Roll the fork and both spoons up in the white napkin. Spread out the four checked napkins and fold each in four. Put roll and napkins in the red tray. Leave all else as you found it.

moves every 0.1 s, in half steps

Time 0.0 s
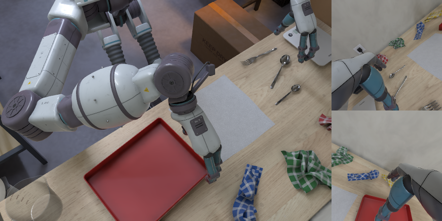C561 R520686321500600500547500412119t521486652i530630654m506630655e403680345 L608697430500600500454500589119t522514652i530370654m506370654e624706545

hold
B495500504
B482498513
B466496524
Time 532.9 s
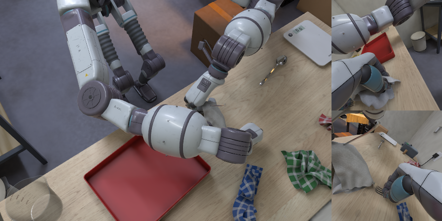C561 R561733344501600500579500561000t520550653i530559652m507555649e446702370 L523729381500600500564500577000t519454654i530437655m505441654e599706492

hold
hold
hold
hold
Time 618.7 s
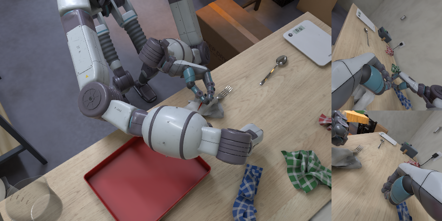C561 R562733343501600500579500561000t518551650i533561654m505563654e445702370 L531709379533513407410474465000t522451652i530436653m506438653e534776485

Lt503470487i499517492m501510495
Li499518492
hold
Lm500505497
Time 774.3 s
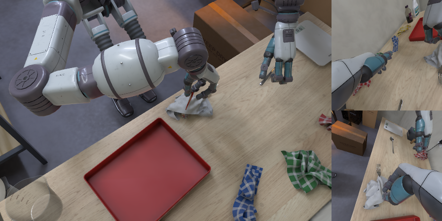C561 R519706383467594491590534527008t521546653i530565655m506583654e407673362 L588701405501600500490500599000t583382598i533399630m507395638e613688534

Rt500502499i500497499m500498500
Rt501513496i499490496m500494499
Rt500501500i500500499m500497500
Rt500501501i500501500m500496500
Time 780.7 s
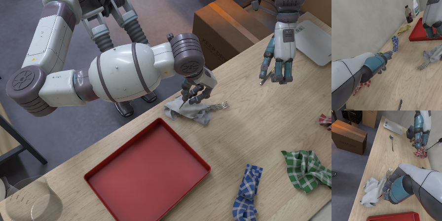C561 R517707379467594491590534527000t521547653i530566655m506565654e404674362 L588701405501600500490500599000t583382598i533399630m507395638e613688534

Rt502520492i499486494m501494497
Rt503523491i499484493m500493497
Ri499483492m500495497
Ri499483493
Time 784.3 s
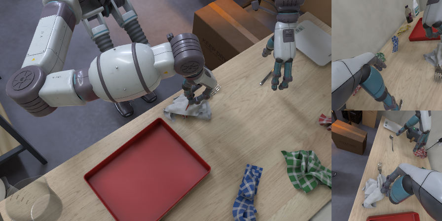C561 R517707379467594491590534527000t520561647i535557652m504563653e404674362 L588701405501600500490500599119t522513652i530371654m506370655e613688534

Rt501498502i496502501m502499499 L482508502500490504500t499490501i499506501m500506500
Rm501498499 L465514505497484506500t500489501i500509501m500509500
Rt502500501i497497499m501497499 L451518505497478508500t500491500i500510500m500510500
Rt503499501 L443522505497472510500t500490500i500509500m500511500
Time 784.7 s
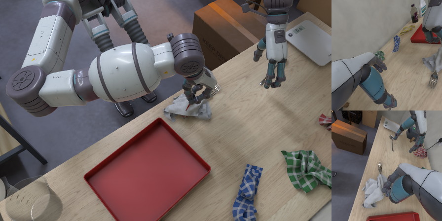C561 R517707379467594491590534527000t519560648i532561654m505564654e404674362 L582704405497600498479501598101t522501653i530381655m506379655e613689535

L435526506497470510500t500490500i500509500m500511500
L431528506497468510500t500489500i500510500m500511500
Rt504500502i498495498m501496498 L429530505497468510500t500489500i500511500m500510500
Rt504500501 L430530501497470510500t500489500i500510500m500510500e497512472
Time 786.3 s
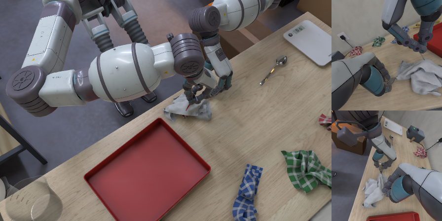C561 R517707379467594491590534527000t518560648i531562654m505565655e404674362 L540728404490599489428501570012t522459653i530427655m506426654e607702509

L498512500
hold
L500500500
hold
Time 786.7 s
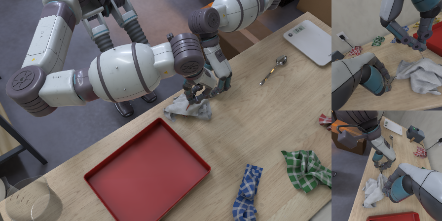C561 R517707379467594491590534527000t518560648i531562654m505565655e404674362 L540729404490599489428501570012t521458654i530426654m506426655e607703509

hold
hold
hold
hold
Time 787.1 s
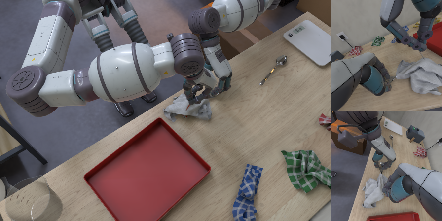C561 R517707379467594491590534527000t518560648i531562654m505565655e404674362 L540729404490599489428501570012t521458654i530426654m506426655e607703509

hold
hold
L500502500
L500504500
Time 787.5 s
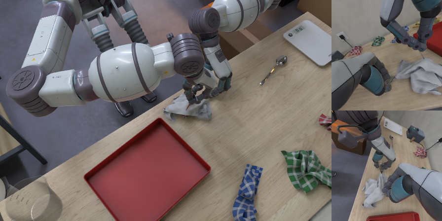C561 R517707379467594491590534527000t518560648i531562654m505565655e404674362 L540729404490599489428501570012t521458654i530426654m506426655e607703509

L500508500
L500510500
L500512500
L500512500
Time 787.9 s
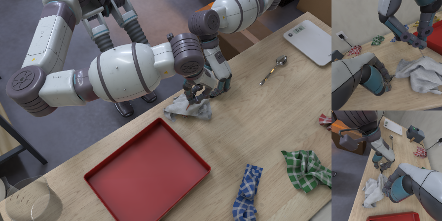C561 R517707379467594491590534527000t518560648i531562654m505565655e404674362 L540731404490599489428501570012t521458654i530426654m506426655e606704509

L500512500
L500514500i500500501
Rt505501500i499493497m501495497 L500516500
Rt504500501i499494498m501495498 L500500500m499499500
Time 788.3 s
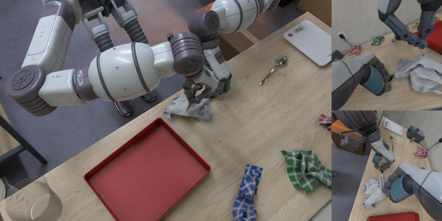C561 R517707379467594490590534527000t518560648i531562654m505565655e404674362 L540731404490599487428502570011t521459654i530427654m506427654e606705510

Rt505501500i499493497
L500502498i500499500
Ri498493497m501495497
hold
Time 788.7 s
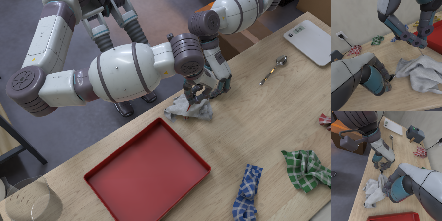C561 R517707379467594491590534527000t518560648i531561654m505564655e404674362 L540731404490599488428501570012t521459654i530426655m505426654e606705509

hold
Rt505503500i499492497
Rt503495502i500498499m501498499
Rt503490503i501501501m500499500
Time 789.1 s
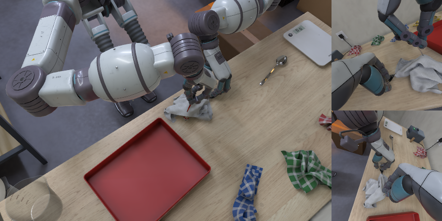C561 R517707379467594491590534527000t518560648i531562654m505565655e404674362 L540731404490599488428501570012t521459654i530426655m505426654e606705509

Rt502489503i501502501m500499500 Lm501499501
Rm499500500
Rt501490502m500501500
Ri501503501
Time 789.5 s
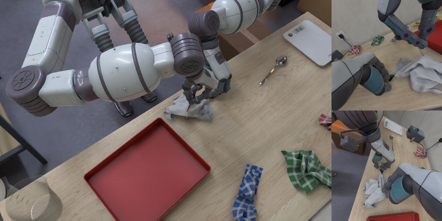C561 R517707379467594491590534527000t518558648i532561654m504564655e404674362 L540731404490599489428501570012t521459654i530426655m506426654e606705509

Rt501488503i501506502m499504501 L500502500
Rt500478504i502517504m497516503 L500504500m499498501
Rt500473502i502528503m500519501 L500506500
Rt501476501i500523501m500518500
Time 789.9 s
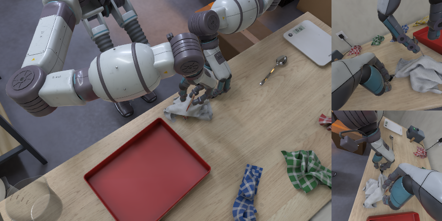C561 R517707379467594491590534527021t518537652i534579658m503578657e404674362 L540731404490599488428501570012t521459654i529426655m506426654e606705509

Ri499513498m502516499 L500508500i501500500
Rt501494501i497506497m502510499 L500510500
Rt501499501i498503498
hold
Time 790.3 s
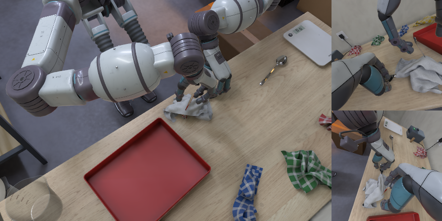C561 R517707379467594491590534527051t520522653i531593655m505593655e404674362 L540731404490599488428501570012t521459654i530427654m506426654e606705509

Rt501501500 L500510500
Rt501501500i499499499m500500499
Rm500499499 Li500498501
Rt501501501 Lm500497501
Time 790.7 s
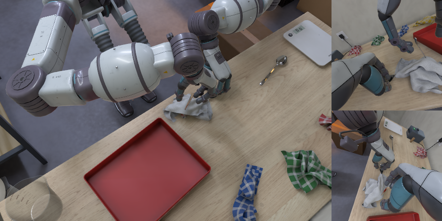C561 R517707379467594491590534527049t521523653i530592655m505593654e404674362 L540731404490599488428502570011t521459654i530427654m506426654e606705509

hold
R502502498
Li500497501
hold
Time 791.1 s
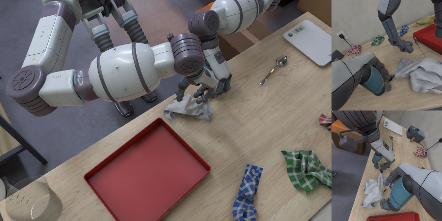C561 R517707379467594491590534527048t521524654i530592654m505593654e404674362 L540731404490599488428501570012t521459654i530427654m506425654e606705509

Li499497501
hold
Li500497501
Li500497501m499498502
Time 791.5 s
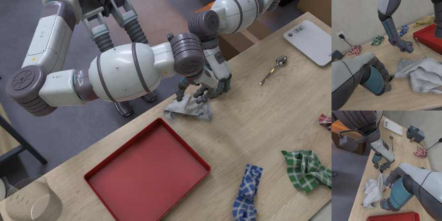C561 R517707379467594491590534527048t521524654i530592654m505593654e404674362 L540731404490599488428502570012t521459654i529426655m506425654e606705509

hold
R502498498 Li501496501
R504490500
R510480501 Li501497500m500498501
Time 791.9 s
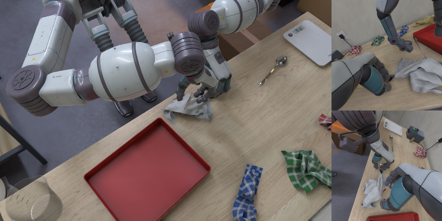C561 R517705379467594491590534527048t521524654i530592654m505593654e405674362 L540731404490599488428502570013t521459654i530426655m505426655e606705509

R512472503
R514468503
R512468501
R508474501
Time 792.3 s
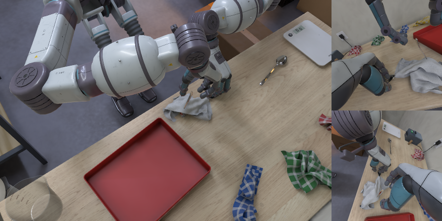C561 R520699379467594491590534527048t521524654i530592654m505593654e408671362 L540731404490599488428502570013t521459654i530425654m506426654e606705509

R504484498 Li500499501
R500492496502502498500
R495494491506506497500
R491494489511510495500
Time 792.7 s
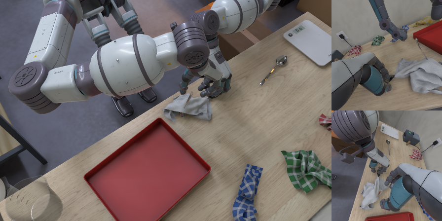C561 R519696379469595494591532525048t521524654i530592654m505593654e408670362 L540731404490599488428502570013t521458654i530425655m506426655e606705509

R487494485515512493500 Li500499500
R484496482517514492500e460514500
R480498480519518490500e452514501
R478496480521520488500 Li500500501
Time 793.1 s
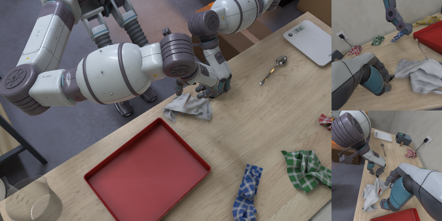C561 R516696377474596507595524519048t521524654i530592654m505593654e400673362 L540731404490599488428502570012t521458654i530426654m506426654e606705509

R478496480525522486500
R478498478525522486500
R476500478527524487500
R476500478528524485500 Li500499500
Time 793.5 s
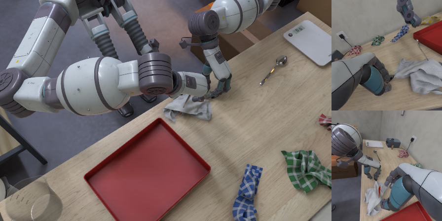C561 R512695373487595528599512507048t521524654i530592654m505592654e388679363 L540731404490599488428502570012t521458654i530427655m506425655e606705509

R478502480528524485500
R480502480527524487500
R481502484527524487500e438520516 Li500498500
R485502487527524487500
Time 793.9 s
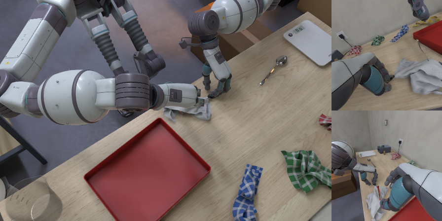C561 R508694370505587548599500488048t521524654i530592654m505592654e376685366 L540731404490599488428502570012t521458654i530427654m506426654e606705509

R489504491525522486500 Lm500498501
R493506493523520486500
R495506493523520488500
R496510496523522488500
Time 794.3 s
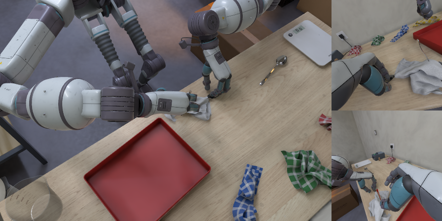C561 R507694369521577561596495473048t521524654i530592654m505592654e366689369 L540731404490599488428501570012t521458654i530426654m506426654e606705509

R498516500523522486500
R498518500525522486500
R498520500527522487500
R500522500525524486500 Li501499501
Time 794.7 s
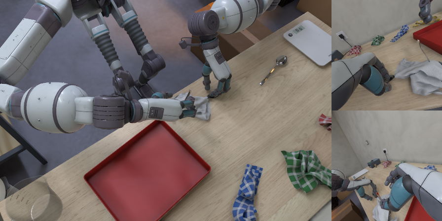C561 R507697370539562568590492456048t521524654i530592654m505592654e357694374 L540731404490599488428501570012t521458654i530426654m506426654e606705509

R500526502525524486500
R500526504525522486500e458514524 Li501498501
R500526504523520486500e462510523
R500524502521520488500e470508519
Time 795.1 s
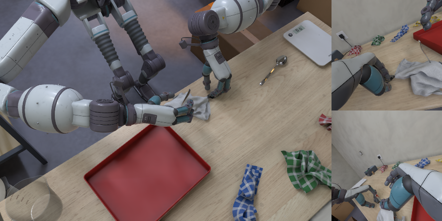C561 R508702371555546570581492442048t521524654i530592654m505592654e349696379 L540731404490599488428501570012t521458654i530426655m506426654e606705509

R502522502519518490500e476510516 Li500498501
R502520502517514490500e479510514
R502518502515512491500e485508511
R502514502511508495500e491506507
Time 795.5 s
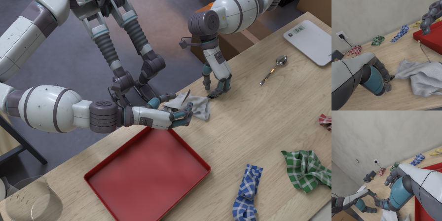C561 R508705371565534568574494433048t521524654i530592654m505592654e345698382 L540731404490599488428502570012t521458654i530426655m506425654e606705509

R502508502e496504504
R502504500502502500500 Lm499499501
R502502498 Li500498500
hold
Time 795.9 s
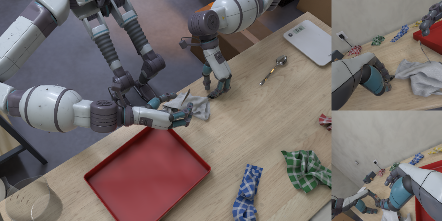C561 R509705372566533568573495432048t521524654i530592654m505592654e344699382 L540731404490599488428502570012t521458654i530426655m505426654e606705509

hold
hold
Lm500498502
hold
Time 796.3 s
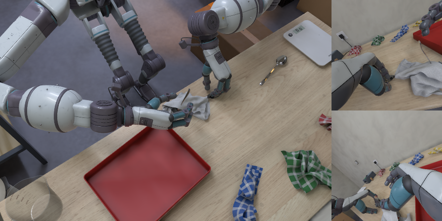C561 R509705372566533568573495432048t521524654i530592654m505592654e344699382 L540731404490599488428502570012t521458654i530426655m505427655e606705509

hold
Li499499500m500497501
hold
hold
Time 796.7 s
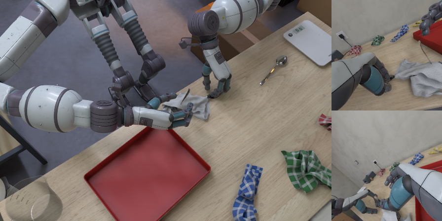C561 R509705372566533568573495432048t521524654i530592654m505592654e344699382 L540731404490599488428501570012t521458654i529426654m506427654e606705509

Li500499501
hold
Li501499501
Lm500497501
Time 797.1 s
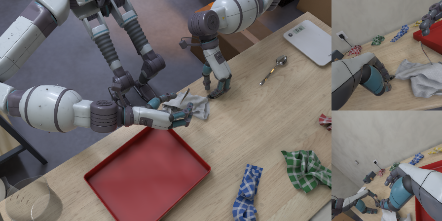C561 R509705372566533568573495432048t521524654i530592654m505592654e344699382 L540731404490599488428501570012t521458654i529426655m506426655e606705509

hold
hold
hold
Lm500497501
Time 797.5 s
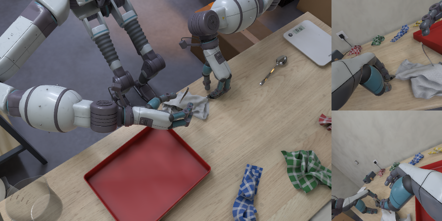C561 R509705372566533568573495432048t521524654i530592654m505592654e344699382 L540731404490599488428501570013t521458654i530425655m506425655e606705509

hold
Lm500498501
Li500500499
hold
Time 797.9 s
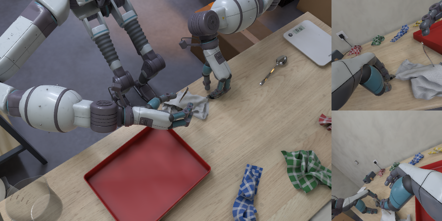C561 R509705372566533568573495432048t521524654i530592654m505592654e344699382 L540732404490599488428501570013t521458654i530425654m506425655e606705509

hold
L500508500502500502500
Li500500501m500498501
hold
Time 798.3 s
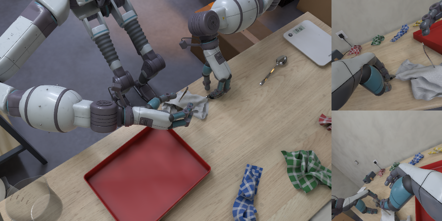C561 R509705372566533568573495432048t521524654i530592654m505592654e344699382 L540732404490599488428501570012t521458654i530426654m506425654e606705509

hold
hold
hold
hold
